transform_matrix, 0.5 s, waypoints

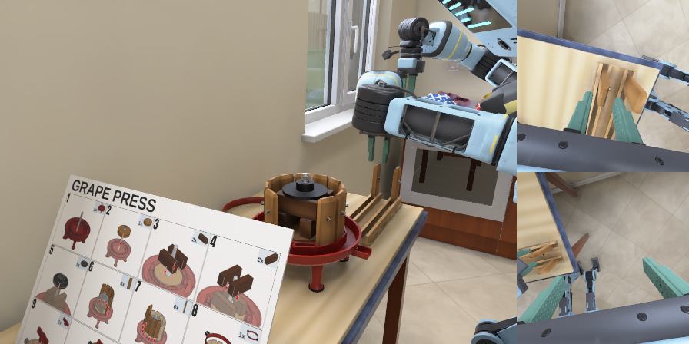R 466 -310 1114, 0 0 -100, 0 -100 0, 110. L 476 -95 948, -1 0 -100, -100 -1 1, 30. Base. Camera 149 1008 1264, 55 -78 -31, -82 -57 -1
right matrix: 1.000 0.000 0.000 0.466 0.000 -1.000 0.000 -0.310 0.000 0.000 -1.000 1.114; gripper: 0.110
left matrix: 0.009 -1.000 -0.006 0.476 -1.000 -0.009 0.000 -0.095 0.000 0.006 -1.000 0.948; gripper: 0.030
base: 0.000 0.000 0.000

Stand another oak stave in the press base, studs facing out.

right matrix: 1.000 0.000 0.000 0.466 0.000 -1.000 0.000 -0.309 0.000 0.000 -1.000 1.114
left matrix: -0.005 -1.000 -0.006 0.476 -1.000 0.005 0.006 -0.095 -0.006 0.006 -1.000 0.914; gripper: 0.000
